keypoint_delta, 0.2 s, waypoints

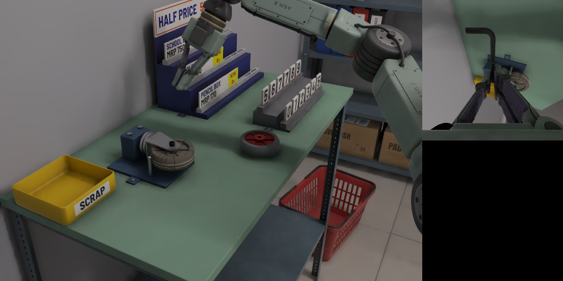R -74 390 1006, -48 86 -19, 83 36 -43, 5. Base. Camera 559, 0 48 88, 100 0 0

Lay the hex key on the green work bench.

R481521513570534503566524537 B500500500
